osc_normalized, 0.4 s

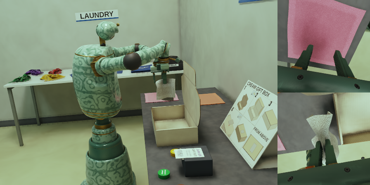R 444 -243 235, -1 9 -100, -1 -100 -9, 8. L 444 191 133, 0 -1 -100, -100 1 0, 49. Base. Camera 268 -1857 638, 1 96 -27, 100 -3 -8

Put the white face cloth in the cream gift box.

[0.031, -0.372, -0.035, 0.192, 0.001, 0.001, 0.90, 0.000, 0.000, 0.000, 0.000, 0.000, 0.000, 0.10, 0.000, 0.000, 0.000]
